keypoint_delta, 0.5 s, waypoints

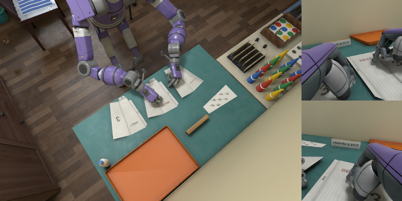R 66 1002 401, 59 80 4, 47 -31 -83, 0, tips 21 44 80, 18 47 124, 6 44 74, -10 40 66. L 120 1001 489, -33 81 -49, -47 31 83, 0, tips 21 -44 80, 17 -48 125, 6 -43 75, -10 -40 66. Base. Camera 1021, 1 93 36, 100 -1 0

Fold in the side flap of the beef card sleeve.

R498516502500500500500500500t501500500i500502500m500500501r500500500 L498510498500500500500500500t500500500i500499500m500500500r500500500 B500500500
